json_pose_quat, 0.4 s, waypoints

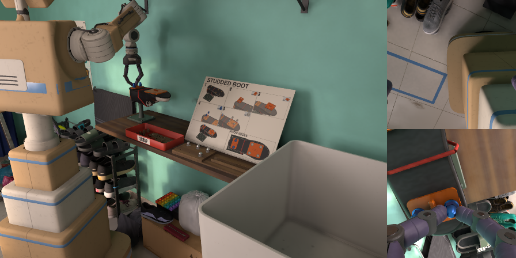R 492 -174 948, 0 0 -100, -70 71 0, 6, tips 0 -12 145, 0 11 146. L 273 219 726, 0 0 -100, 0 -100 0, 126, tips 0 75 146, 0 -74 147. Base. Camera -911 -860 1269, 91 24 -35, 25 -97 0
{"right": {"position": [0.492, -0.174, 0.948], "rotation": [0.002, -0.379, 0.925, 0.001], "gripper": 0.006, "thumb": [0.000, -0.012, 0.145], "index": [0.000, 0.011, 0.146]}, "left": {"position": [0.273, 0.219, 0.726], "rotation": [0.000, 1.000, 0.000, -0.001], "gripper": 0.126, "thumb": [0.000, 0.075, 0.146], "index": [0.000, -0.074, 0.147]}, "base": [0.000, 0.000, 0.000]}

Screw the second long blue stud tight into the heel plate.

{"right": {"position": [0.491, -0.176, 0.947], "rotation": [0.000, 0.070, 0.998, -0.001], "gripper": 0.000, "thumb": [0.000, 0.003, 0.138], "index": [0.000, -0.010, 0.135]}, "left": {"position": [0.272, 0.219, 0.726]}}
